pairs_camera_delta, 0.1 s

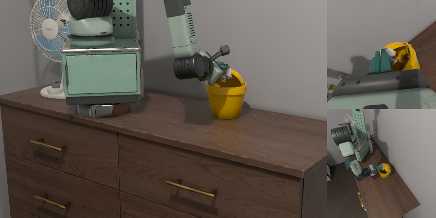R 189 -134 1757, 52 -5 86, 61 72 -33, 5. Camera 511, -1 -96 -27

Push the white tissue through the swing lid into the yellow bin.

position x=+1 y=+1 z=+0 rotation rx=+0.9 ry=-8.1 rz=-5.5 grip=-4
